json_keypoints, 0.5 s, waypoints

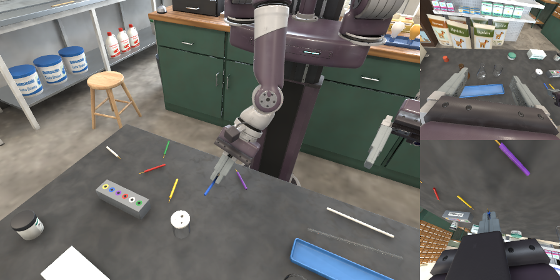R 565 -34 75, 49 -28 -82, 4 95 -30, 5. L 560 295 249, 85 -17 -49, -22 -98 -4, 94. Camera 941 133 542, -68 -34 -65, -46 89 1
{"right": {"points": [506.1, -0.2, 174.0, 564.5, -45.8, 78.8, 565.4, -22.2, 71.3]}, "left": {"points": [458.0, 315.0, 308.2, 547.9, 238.9, 246.8, 572.6, 350.2, 250.9]}}

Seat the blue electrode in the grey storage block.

{"right": {"points": [528.6, -36.7, 200.2, 592.3, -89.7, 112.8, 584.4, -75.7, 100.9]}, "left": {"points": [458.0, 315.0, 308.1, 547.9, 238.9, 246.7, 572.6, 350.2, 250.8]}}
